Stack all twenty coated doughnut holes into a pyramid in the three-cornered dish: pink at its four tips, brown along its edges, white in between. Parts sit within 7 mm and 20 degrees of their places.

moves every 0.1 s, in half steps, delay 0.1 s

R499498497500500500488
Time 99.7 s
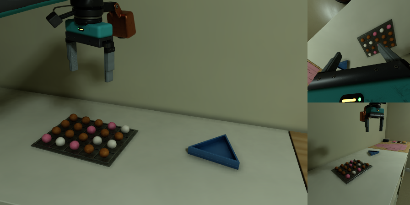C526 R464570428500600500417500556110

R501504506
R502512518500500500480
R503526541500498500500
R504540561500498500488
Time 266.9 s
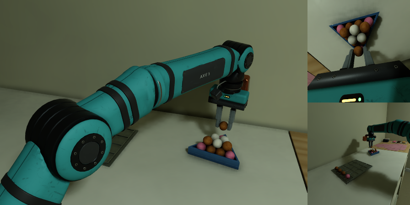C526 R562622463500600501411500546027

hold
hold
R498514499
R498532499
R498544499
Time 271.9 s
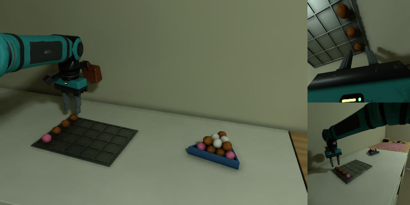C526 R432631497500600500411500546039

hold
hold
R501518498
R500536500
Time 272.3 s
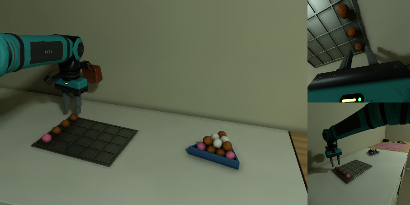C526 R433631497500600500411500546039

R500548500
R498544499
R499528497
hold
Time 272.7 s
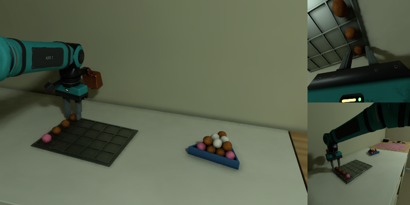C526 R433639497500600500411500546039

hold
R501498498500500500497
R501498498500500500496
hold
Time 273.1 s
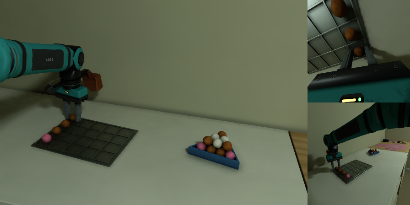C526 R433639497500600500411500546035

R499496497500500500497
hold
R499496497500500500497
hold
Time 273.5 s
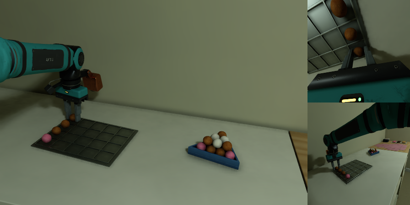C526 R433639497500600500411500546029

hold
hold
R501496498502500501497
R501496498502500501496
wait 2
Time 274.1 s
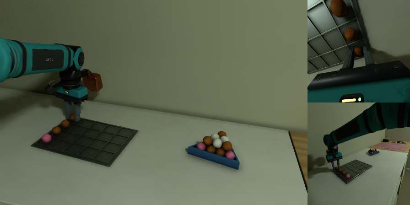C526 R433639497500600500411500546026

R499498497
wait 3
R502474497
R508450496
R525424488
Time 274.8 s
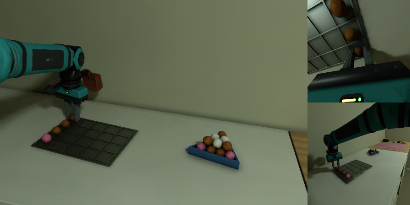C526 R433638497500600500411500546026

R548412479
R581414466
R609424458
R629440450
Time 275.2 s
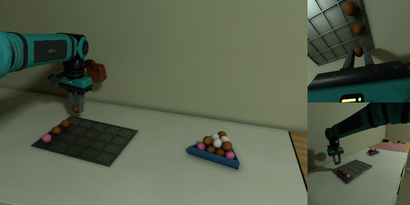C526 R440626495500600500411500546026

R640454448
R644468445
R648478443
R648486443
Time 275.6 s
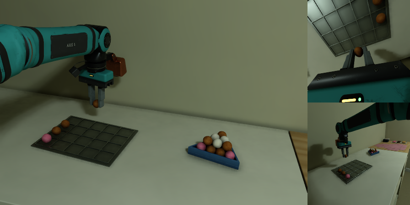C526 R462619487499600500411499546026

R649490442
R649492442
R649494442
R648496443
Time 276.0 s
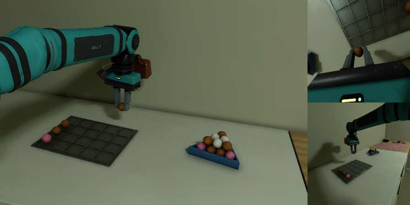C526 R485618479499600500411499546026

R648498443
R646498442
R646496442
R646498442
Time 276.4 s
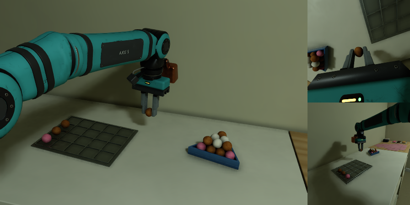C526 R508618471499600500411499546026

R648498443
R648498443
R645498444
R635500447
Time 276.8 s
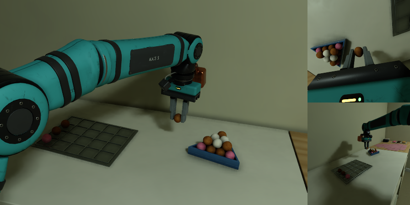C526 R531618462499600500411499546026

R622502452
R596506462
R570508472
R540506484
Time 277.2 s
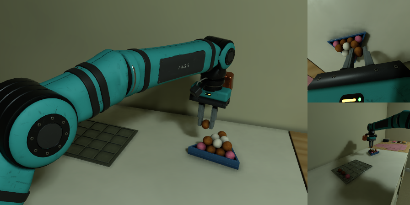C526 R550619455499600500411499546026

hold
R505498496
hold
hold
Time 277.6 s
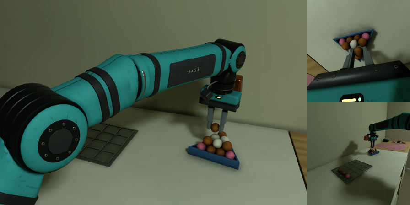C526 R554619454500600500411499546026

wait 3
R496498502
R494498501
hold
hold
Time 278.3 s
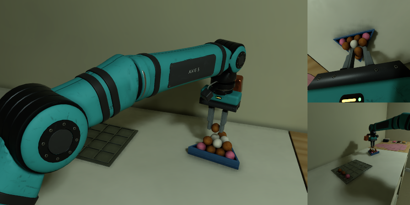C526 R554620454500600500411500546026

hold
R497508501
R497518501
R497524501
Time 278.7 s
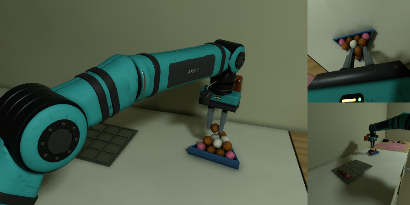C526 R553621454500600500411500546026

R497522501
R497516498
R497510498500500500513
hold
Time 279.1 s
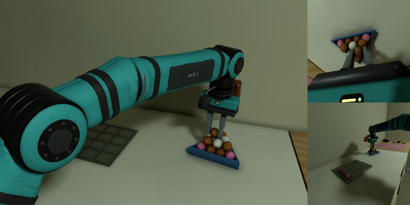C526 R553624454500600500411500546034

hold
hold
R497494501
R494476501
R488456504
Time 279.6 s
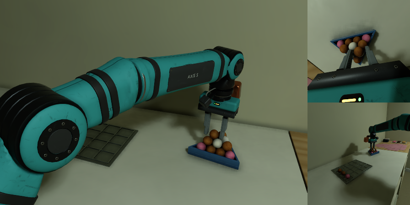C526 R553624454499600500411499546039

R460446509
R425448517
R389462528
R365474534
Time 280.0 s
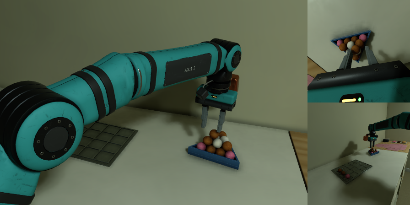C526 R547617456499600500411499546039

R353488538
R348494539
R346498538500500500500
R346500538
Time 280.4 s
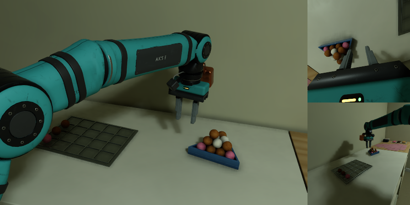C526 R525616462500600500411500546039

R346500538
R346500538
R346500538
R346502538
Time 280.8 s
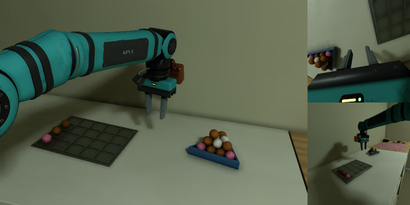C526 R501616468500600500411500546039

R347504536
R349506537
R349510537
R349510537
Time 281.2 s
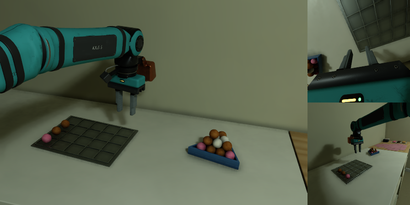C526 R477617473500600500411500546039

R349514537
R349516537
R350522538
R354528536
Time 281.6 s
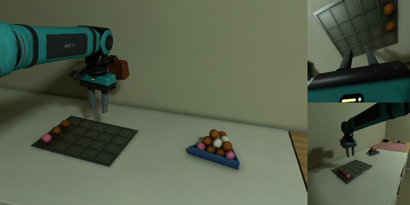C526 R454620479500600500411500546039

R367536533
R384542528
R417546519
R446544512
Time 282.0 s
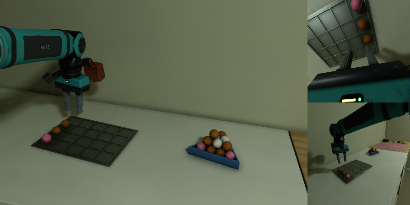C526 R433626484500600500411500546039

R472530505
R488516499
R497504498
hold
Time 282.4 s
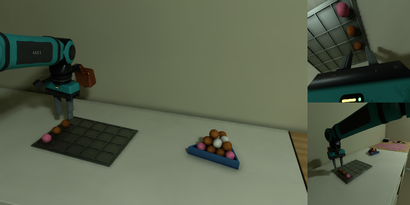C526 R428631486500600500411500546039

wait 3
R502496497
hold
R503496495
R502496497
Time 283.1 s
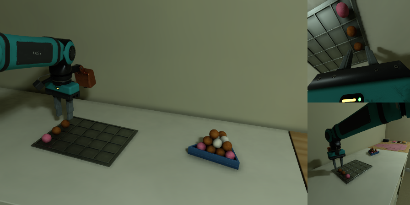C526 R428631486500600500411500546039

hold
hold
R501518498
R501538498
R501548498
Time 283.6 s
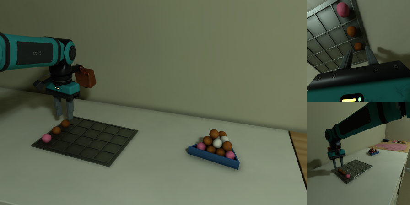C526 R429632485500600500411500546039

R501544498
R501528496
hold
hold
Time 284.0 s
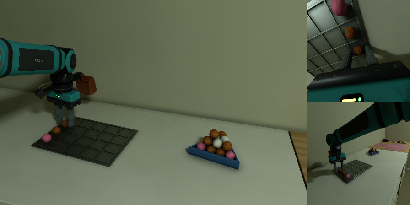C526 R429639486500600500411500546039

R499498497500500500497
R499496497500500500496
hold
R501496498500500500497
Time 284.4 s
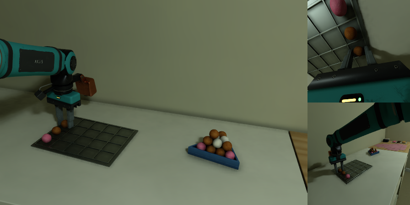C526 R429639485500600500411500546035

hold
R501498498500500500497
hold
hold
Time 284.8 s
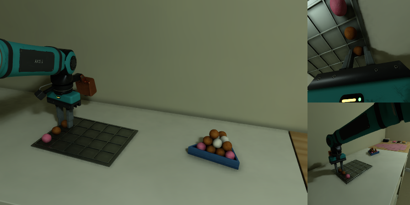C526 R429639485500600500411500546029

hold
R499496497501500498497
R499496497501500498496
hold
hold
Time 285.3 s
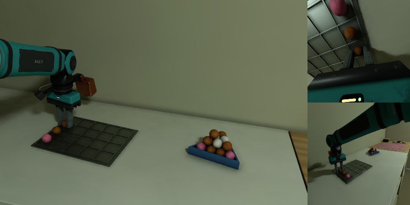C526 R429639485500600500411500546026

hold
R502474497
R507450497
R522422493
R541410489
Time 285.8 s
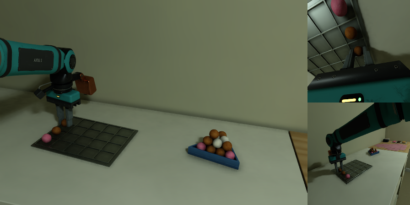C526 R429636485501600500411501546026

R573408482
R601416477
R623430472
R635444469
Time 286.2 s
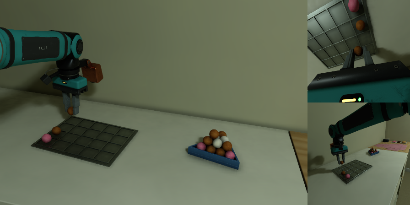C526 R440622483500600500411500546026

R642456466
R646466466500500500500
R647476465
R649482466
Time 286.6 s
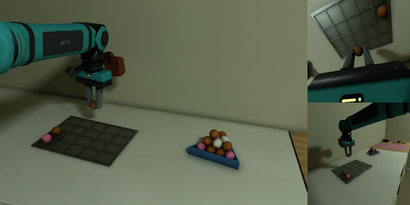C526 R462616479500600500411500546026

R649488466
R650490464
R650494464
R650496464
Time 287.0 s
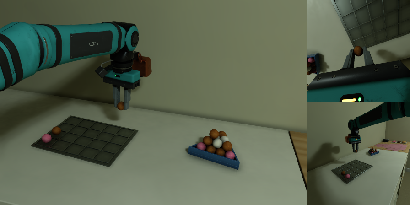C526 R485614474500600500411500546026

R649498466
R647496465
R647498465
R647498465
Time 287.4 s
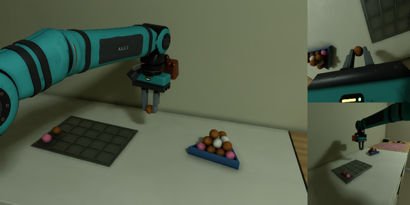C526 R508614469500600500411500546026

R649498466
R649498466
R649498466
R646498466
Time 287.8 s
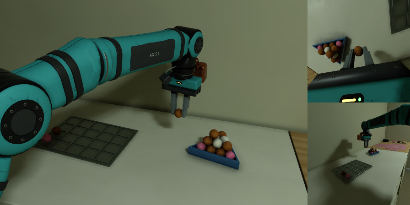C526 R532614465500600500411500546026

R636500467
R622502470
R596506476
R570508482
